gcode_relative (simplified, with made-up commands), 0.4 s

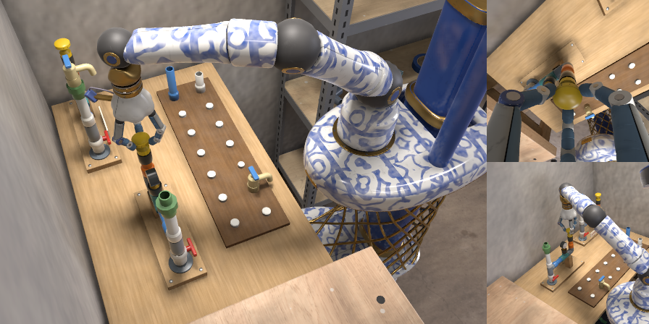R 602 -113 276, 0 1 -100, -91 -42 0, 35, tips 0 -27 146, 23 13 146, -21 12 145. Base. Camera 681 648 1091, -25 -58 -78, -91 40 0

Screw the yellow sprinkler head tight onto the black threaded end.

G91 G1 X1.4 Y0.8 Z-0.8 A-0.1 B0.0 C-34.6 S20.2
M100 (index) 0.9 -0.2 0.9
M100 (middle) 0.7 -1.1 -0.1
